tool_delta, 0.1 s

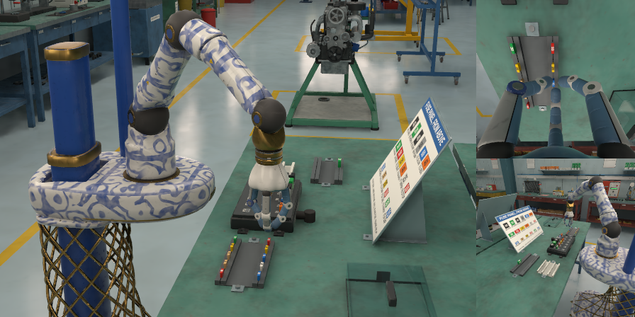R 64 618 1382, 1 100 1, 77 0 -64, 12, tips 0 -14 146, 12 7 146, -12 7 146. Base. Camera 705, 0 32 95, 100 1 0

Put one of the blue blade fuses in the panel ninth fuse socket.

R450525508499499500502t500499501i501501501m499501501 B500500500
